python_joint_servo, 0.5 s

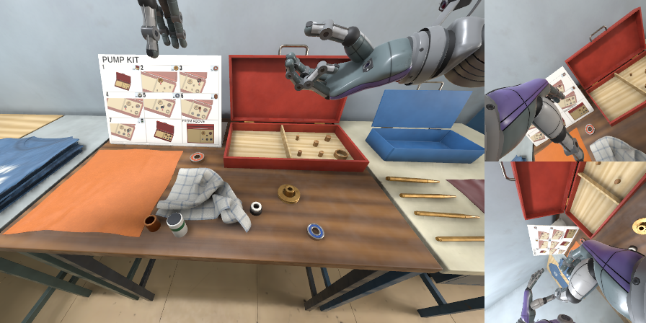R joints 130 66 -76 112 -39 37 -67, 523 -74 1120, 4 93 37, 45 31 -84, 34, tips 15 22 124, 24 71 125, 6 71 125, -10 40 66. L joints 155 40 -74 95 84 -101 53, 545 148 1123, 0 0 -100, -100 0 0, 96, tips 15 12 123, 21 -106 124, 4 -106 125, -13 -107 122. Torso joints 265. Base. Head 3 41. Camera 212 4 1154, 75 4 -66, 5 -100 0
right.servo_j([2.273, 1.154, -1.331, 1.951, -0.675, 0.648, -1.168])
right.gripper.move(0.034)
right.move_thumb(0.015, 0.022, 0.124)
right.move_index(0.024, 0.071, 0.125)
right.move_middle(0.006, 0.071, 0.125)
right.move_ring(-0.010, 0.040, 0.066)
left.servo_j([2.697, 0.701, -1.293, 1.652, 1.468, -1.758, 0.925])
left.gripper.move(0.096)
left.move_thumb(0.015, 0.012, 0.123)
left.move_index(0.021, -0.106, 0.124)
left.move_middle(0.004, -0.106, 0.125)
left.move_ring(-0.013, -0.107, 0.122)
torso.move(0.265)
base.move(0.000, 0.000, 0.000)
head.move(0.052, 0.721)

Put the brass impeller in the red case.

right.servo_j([2.108, 1.135, -1.381, 2.011, -0.100, 0.005, -0.360])
right.gripper.move(0.035)
right.move_ring(-0.010, 0.040, 0.067)
